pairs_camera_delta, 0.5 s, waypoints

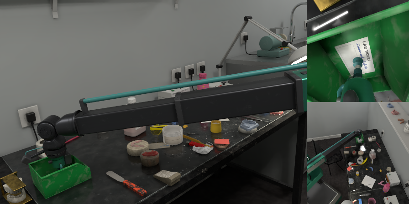R -312 266 952, 8 95 31, -59 -20 78, 40. Camera 519, -8 -95 -30

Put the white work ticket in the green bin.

position x=-4 y=-50 z=-15
